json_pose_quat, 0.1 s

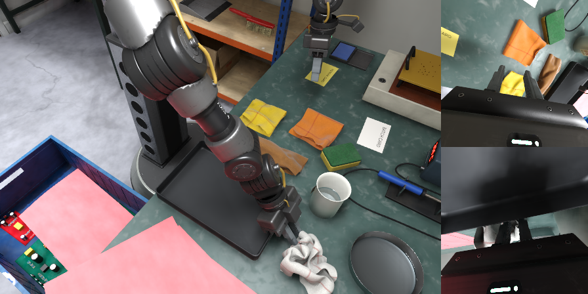R 624 -294 16, 59 -1 -81, 1 100 0, 16. L 462 108 168, 17 -14 -98, 22 -96 18, 40. Base. Camera 637 -634 741, -35 51 -79, 83 56 0
{"right": {"position": [0.624, -0.294, 0.016], "rotation": [0.309, 0.002, 0.951, -0.002], "gripper": 0.016}, "left": {"position": [0.462, 0.108, 0.168], "rotation": [0.080, 0.987, 0.118, 0.077], "gripper": 0.040}, "base": [0.000, 0.000, 0.000]}

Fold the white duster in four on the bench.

{}
